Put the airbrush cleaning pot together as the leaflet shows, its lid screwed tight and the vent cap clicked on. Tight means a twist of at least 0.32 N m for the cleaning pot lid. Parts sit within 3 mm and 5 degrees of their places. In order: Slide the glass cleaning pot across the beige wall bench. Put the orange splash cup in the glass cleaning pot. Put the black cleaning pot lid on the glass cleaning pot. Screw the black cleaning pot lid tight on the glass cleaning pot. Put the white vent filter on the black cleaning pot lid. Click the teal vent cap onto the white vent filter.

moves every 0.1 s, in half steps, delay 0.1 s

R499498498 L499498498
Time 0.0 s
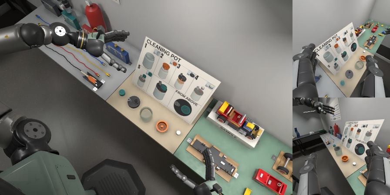C566 R532691268460510591591512539126t500425645i523574647m500574647r477574647e515708147 L469654367585552505500510400126t500576645i523426647m500426647r477426647e337610331

R499496498 L499496498
R499488498e501488502 L498488496e501488502
R498476496e500476500 L496476497e501476502
R498466496e500466500 L496464497e501466502
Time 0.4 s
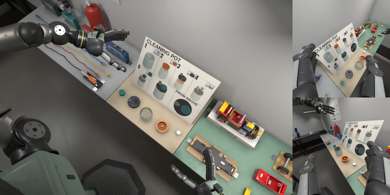C566 R532689268460510591591512539126t500425645i523574647m500574647r477574647e515707147 L469652367585552505500510400126t500576645i523426647m500426647r477426647e337609331

R496458497e501462502 L498456496e504462503
R499448498e504456503 L499446498e503456501
R499450498e504456503 L499450498e503456501
R499454498e503458501 L499456498e501458502
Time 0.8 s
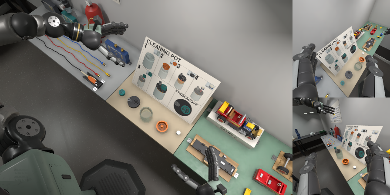C566 R532679268460510591591512539126t500425645i523574647m500574647r477574647e515699147 L469642367585552505500510400126t500576645i523426647m500426647r477426647e337601331

R499458498e501460502 L498460496e502460504
R499458498e501458502 L498458496e502460504
R497458499e501458502 L498456496e502458504
R496454497e501456502 L499454498e501456502
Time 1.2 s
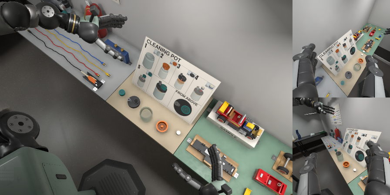C566 R532670268460510591591512539126t500425645i523574647m500574647r477574647e516689147 L469633367585552505500510400126t500576645i523426647m500426647r477426647e337592331

R498456496e501458502 L497456499e503458501
R499458498e501458502 L497458499e501458502
R499458498e501458502 L498458496e502460504
R499456498e501458502 L498456496e502458504
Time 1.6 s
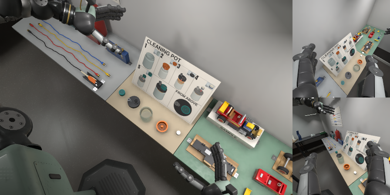C566 R532662268460510591591512539126t500425645i523574647m500574647r477574647e516680147 L469625367585552505500510400126t500576645i523426647m500426647r477426647e337582331

R498460496e500458500 L498458496e502458504
R498458496e500456500 L499456498e502456504
R499454498e501456502 L499454498e504456503
R499454498e501456502 L498454496e503456501
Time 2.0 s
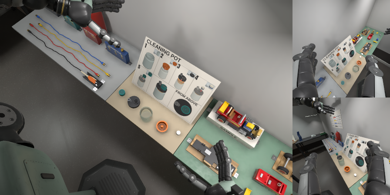C566 R532652268460510591591512539126t500425645i523574647m500574647r477574647e515671147 L469614367585552505500510400126t500576645i523426647m500426647r477426647e337573331

R496458497e501458502 L498458496e501458502
R496460497e500460500 L496460497e502460504
R499466498e498460501 L497466499e503462505
R499478498e498470501 L499478498e503472505
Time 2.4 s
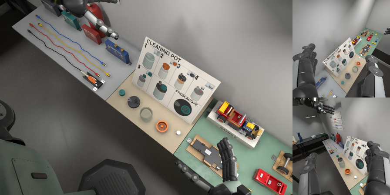C566 R532643268460510591591512539126t500425645i523574647m500574647r477574647e515662147 L469606367585552505500510400126t500576645i523426647m500426647r477426647e337564331

Re500486500 L498490496e502486504
hold
hold
hold
R498496496
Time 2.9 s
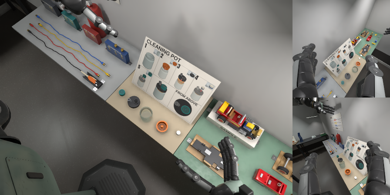C566 R532641268460510591591512539126t500425645i523574647m500574647r477574647e515658147 L469604367585552505500510400126t500576645i523426647m500426647r477426647e337560331

Li500497499r500497499
Li500488494r500488494
Li500486493r500486493
L499498498i500481489r500481489
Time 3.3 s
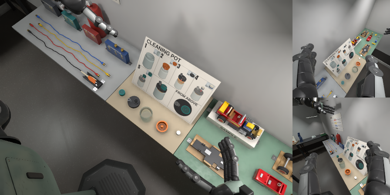C566 R532641268460510591591512539126t500425645i523574647m500574647r477574647e515658147 L469604367585552505500510400126t500576645i523420644m500426647r477420644e337560331

Li500484489r500484489
Li500487491r500487491
Li500491493r500491493
hold
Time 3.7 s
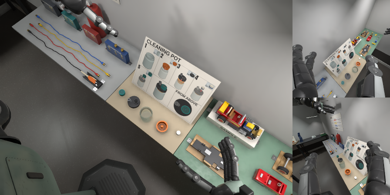C566 R532641268460510591591512539126t500425645i523574647m500574647r477574647e515658147 L469604367585552505500510400126t500576645i523403634m500426647r477403634e337560331

Lt500499500i500497498m500501500r500497498
L499510494487492500500t500495500m500505500
L501526488470482503500t500492500m500508500
L502548483448468505500t500490500m500510500
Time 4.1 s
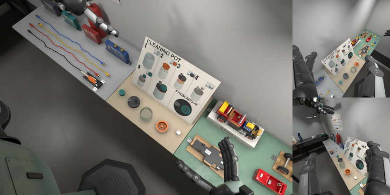C566 R532641268460510591591512539126t500425645i523574647m500574647r477574647e515658147 L470606366585553505504502400126t500573645i523398629m500429647r477398629e337560331

L504564478430456505500t500489500m500510500
L505574475421450508500t500491500m500511500
L504576473418446507500t500492500m500511500
L506578472417440510500t500494500m500511500
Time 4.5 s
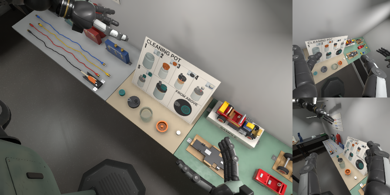C566 R532641268460510591591512539126t500425645i523574647m500574647r477574647e515658147 L471620362580560502536454419102t500561646i523399631m500442647r477399631e339565337

L506576472420438511500t500494500m500504500
L507578471420436511500t500494499m500504500
L511578469421434513500t500493499m500503500
L514578470423434513500t500498500i500499499m500510500r500499499
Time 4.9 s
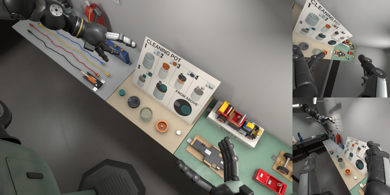C566 R532641268460510591591512539126t500425645i523574647m500574647r477574647e515658147 L472638356574567500566427482088t500555645i523399631m500449647r477399631e344572345

L516576471423432513500t500503500m500500499
L515570474430432512500t500501500m500500499
L515566474435434514500t500496500i500498498m500497500r500498498
L517566473436434516500t500489500i500499499m500516499r500499499e553668535
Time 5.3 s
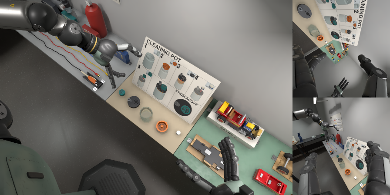C566 R532641268460510591591512539126t500425645i523574647m500574647r477574647e515658147 L476652351569573497565440547084t500555645i523400631m500453646r477400631e352589356

L519570472434428517500t500498500i500498498m500500501r500498498e566662522
L526572468435424519500t500498499i500497497m500498500r500497497e573632513
L530572466437424518500e576614503
L532570467438422519500e578598497
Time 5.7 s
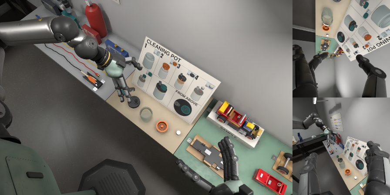C566 R532641268460510591591512539126t500425645i523574647m500574647r477574647e515658147 L480668345562578494531483593076t500549645i523400632m500456647r477400632e364620361

L531572465439420521500e573566497
L534570466441416522500e571542501
L533570469443416521500e569534497
L532570467446414522500e565536495
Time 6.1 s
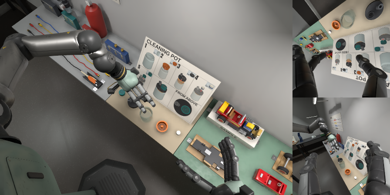C566 R532641268460510591591512539126t500425645i523574647m500574647r477574647e515658147 L489686338553585490464532588079t500549644i523400632m500452646r477400632e379635361

L531568470449414523500e563536491
L533570469450414522500e564540484
L533570469453414523500e561534483
L532570467454410524500e561534479
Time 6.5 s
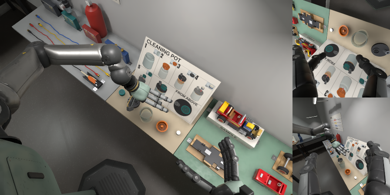C566 R532641268460510591591512539126t500425645i523574647m500574647r477574647e515658147 L497702331544589488417546532079t500549644i523400632m500452646r477400632e392643358

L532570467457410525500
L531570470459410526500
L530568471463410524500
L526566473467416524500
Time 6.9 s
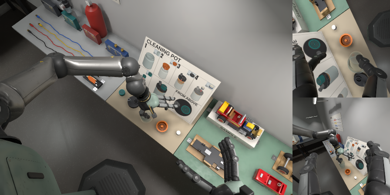C566 R532641268460510591591512539126t500425645i523574647m500574647r477574647e515658147 L504718325535592485413526459079t500549644i523400632m500452646r477400631e405652352

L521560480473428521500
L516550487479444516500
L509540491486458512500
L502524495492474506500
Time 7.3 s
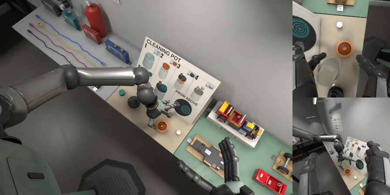C566 R533641268460510591591512539126t500425645i523574647m500574647r477574647e515658147 L509730321529594483442503419079t500549644i523400632m500452646r477400632e414660344

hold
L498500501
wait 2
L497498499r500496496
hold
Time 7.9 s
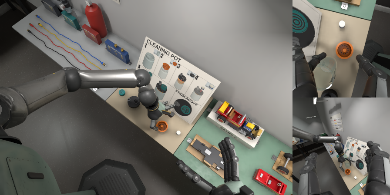C566 R532641268460510591591512539126t500425645i523574647m500574647r477574647e515658147 L509733320528594483448500414079t500549644i523400632m500452646r477400631e415661342

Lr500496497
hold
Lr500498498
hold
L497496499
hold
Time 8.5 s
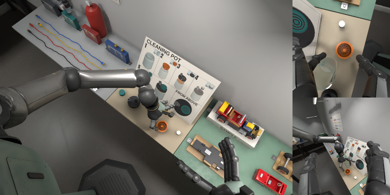C566 R532641268460510591591512539126t500425645i523574647m500574647r477574647e515658147 L509733320528594483448500414079t500549644i523400632m500452646r477397629e415661342

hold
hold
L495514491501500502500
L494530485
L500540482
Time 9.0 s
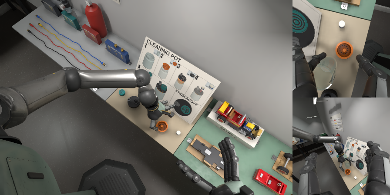C566 R532641268460510591591512539126t500425645i523574647m500574647r477574647e515658147 L509733320528595483448500414079t500549644i523400632m500452646r477397629e415662342

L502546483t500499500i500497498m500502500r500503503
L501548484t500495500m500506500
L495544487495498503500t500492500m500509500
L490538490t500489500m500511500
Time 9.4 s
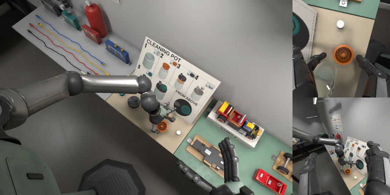C566 R532641268460510591591512539126t500425645i523574647m500574647r477574647e515658147 L511739318529595486448503415078t500549644i523399631m500453646r477391622e417664339

Lt500491500m500512500
Lt500491500m500511500
Lm500505500
Lt500499500m500501500
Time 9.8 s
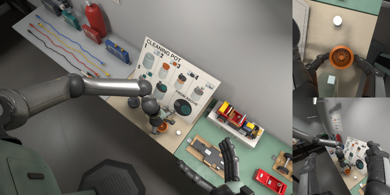C566 R533641268460510591591512539126t500425645i523574647m500574647r477574647e515658147 L510744316527595485448501415055t500539645i523398629m500466647r477396628e418665337

Lt500497500i500502502m500506499r500503502
Lt500494499i500506505m500512497r500506505
Lt500492499m500515497r500506505
Li500506505m500513498r500506505
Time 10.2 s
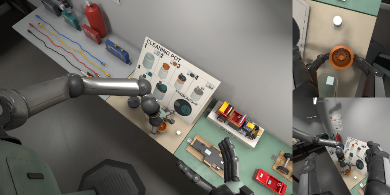C566 R532641268460510591591512539126t500425645i523574647m500574647r477574647e515658147 L510744316527595484448500414054t500538645i523398630m500466647r477398630e417665337

Lt500490499i500506505m500513498r500506505
Li500507505r500506505
Li500507505r500507505
Li500506504r500507504
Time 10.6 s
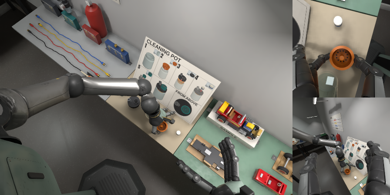C566 R533641268460510591591512539126t500425645i523574647m500574647r477574647e515658147 L510744316527595484448500414050t500537645i523406637m500468646r477406636e417665337

Li500506504r500505504
Li500505503r500506503
Lr500507504
L497496499r500504502
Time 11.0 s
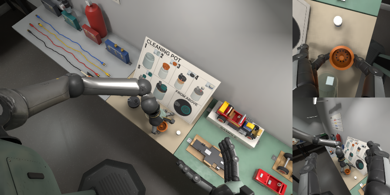C566 R533641268460510591591512539126t500425645i523574647m500574647r477574647e515658147 L510744316527595483448500414050t500536645i523414641m500468646r477412641e417665337

L497478499i500502501r500504502
L496456502
L491428505499498498500
L485410506500496500500i500502501r500503501e498472530
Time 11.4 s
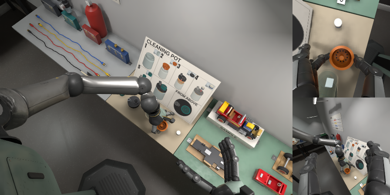C566 R533641268460510591591512539126t500425645i523574647m500574647r477574647e515658147 L510741316527595483449500414050t500536645i523416643m500468646r477418643e417664339

L480398513500492500500e498450548
L473398517500490500500e494430562
L455412526500490500500i500502501r500502501e477420567
L436434536498490501500e453420566
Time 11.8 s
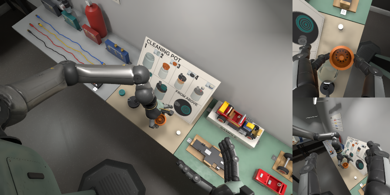C566 R532641268460510591591512539126t500425645i523574647m500574647r477574647e515658147 L507722318529595485453501412050t500536645i523418643m500468646r477421645e415654348

L421472547498490501500e430430555
L415508549498490501500e417452535
L424528545498492501500
L443534533498494501500
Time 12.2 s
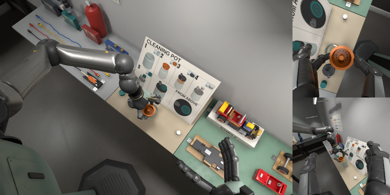C566 R532641268460510591591512539126t500425645i523574647m500574647r477574647e515658147 L491713328530595488460500408050t500536645i523419644m500468646r477423645e400640360

L473534517500494500500e471512493
L497528504
L505516497500498500500
hold
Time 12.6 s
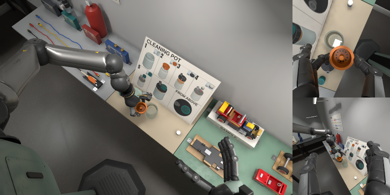C566 R532641268460510591591512539126t500425645i523574647m500574647r477574647e515658147 L484719333530595488464500407050t500536645i523419644m500468646r477423645e392641359

L499498498
hold
hold
hold
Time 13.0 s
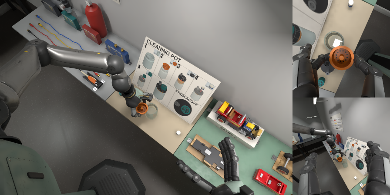C566 R532641268460510591591512539126t500425645i523574647m500574647r477574647e515658147 L485720333530595488465500407050t500536645i523419644m500468646r477423645e392642359

hold
hold
L507492510
L517484518
L526488523
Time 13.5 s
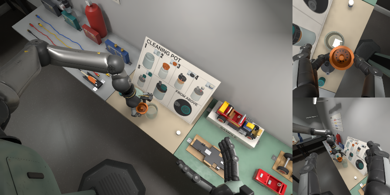C566 R532641268460510591591512539126t500425645i523574647m500574647r477574647e515658147 L485720333530595488464500407050t500536645i523419644m500468646r477423645e393641359

L528500519
L524510507
L515514499
L507510496
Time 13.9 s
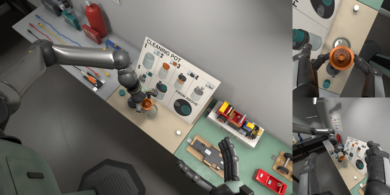C566 R532641268460510591591512539126t500425645i523574647m500574647r477574647e515658147 L491720338530595488464500407050t500536645i523419644m500468646r477423645e398642359

hold
hold
R497498499
hold
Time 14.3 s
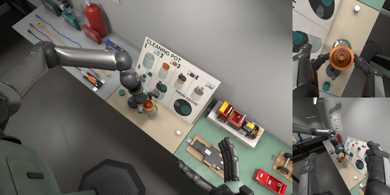C566 R532641268460510591591512539126t500425645i523574647m500574647r477574647e515658147 L492721337530595488464500407050t500536645i523419644m500468646r477423645e399643358

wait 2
L505498493506500503500
L514500488514500509500
L520502487516500512500
L519504490516500512500
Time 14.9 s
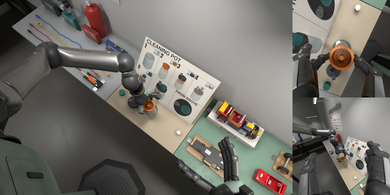C566 R532641268460510591591512539126t500425645i523574647m500574647r477574647e515658147 L494721336527596493464503407050t500536645i523419644m500468646r477423645e403644358

L511508494511500508500
L503510496505500504500
L497506499501500502500
L497504499
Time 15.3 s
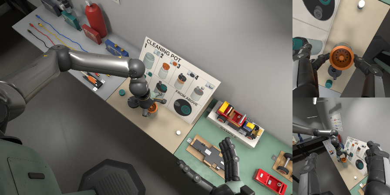C566 R533641268460510591591512539126t500425645i523574647m500574647r477574647e515658147 L497723335521598500464508407050t500536645i523419644m500468646r477423645e411645355

L501504497
L504502498500500496500
L500502500496500488500
L494504501492500481500
